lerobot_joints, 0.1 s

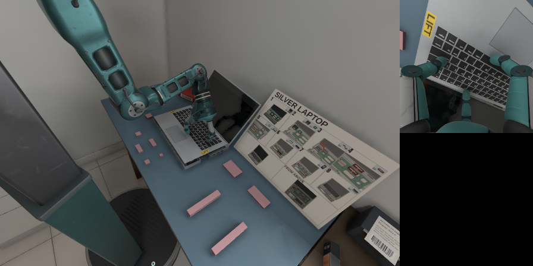R joints 18 7 93 -43 -104 -89, 361 -177 857, -3 -4 -100, 48 88 -5, 98, tips 0 -52 153, 52 30 153, -53 30 153. Torso joints 777. Base. Camera -140 -401 1419, 63 29 -72, 49 -87 8
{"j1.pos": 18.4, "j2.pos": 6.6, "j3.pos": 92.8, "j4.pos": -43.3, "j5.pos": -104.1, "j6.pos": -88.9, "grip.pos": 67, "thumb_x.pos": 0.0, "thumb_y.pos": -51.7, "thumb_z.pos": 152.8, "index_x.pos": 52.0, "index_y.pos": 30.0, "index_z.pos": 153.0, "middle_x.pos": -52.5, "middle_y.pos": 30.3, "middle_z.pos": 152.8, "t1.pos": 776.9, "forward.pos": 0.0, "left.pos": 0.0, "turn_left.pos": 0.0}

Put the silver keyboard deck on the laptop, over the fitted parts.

{"j1.pos": 18.7, "j2.pos": 6.6, "j3.pos": 91.7, "j4.pos": -42.5, "j5.pos": -103.1, "j6.pos": -88.5, "grip.pos": 57, "thumb_x.pos": 0.0, "thumb_y.pos": -51.6, "thumb_z.pos": 152.8, "index_x.pos": 37.5, "index_y.pos": 21.3, "index_z.pos": 152.3, "middle_x.pos": -37.4, "middle_y.pos": 22.3, "middle_z.pos": 152.5, "t1.pos": 777.1, "forward.pos": 0.1, "left.pos": 0.0, "turn_left.pos": 0.0}
